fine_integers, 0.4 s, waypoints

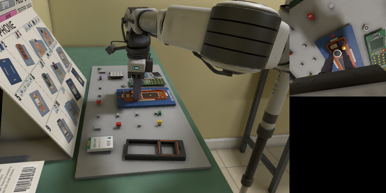R 626 -140 36, 0 -1 -100, -19 -98 1, 29. Camera 702 520 381, -13 -87 -47, -99 14 3
62573,-14031,3607,31211,-3040,-26,2859

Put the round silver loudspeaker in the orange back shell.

62902,-13035,5383,31266,-2844,-17,2854
